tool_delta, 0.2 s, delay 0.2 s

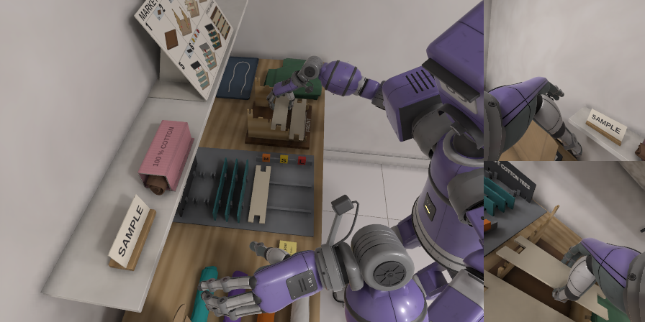R 119 916 1038, 0 100 5, -98 -1 18, 53, tips 15 13 124, 24 81 126, 6 81 125, -11 43 55. L -40 508 197, -73 55 41, 63 31 71, 96, tips 15 12 123, 21 -106 124, 4 -106 125, -13 -107 122. Base. Camera 1026, -4 77 63, 100 5 0

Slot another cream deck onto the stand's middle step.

R504500506500502500485t501518498i499491499m500491498r500500500 L500500500 B500500500
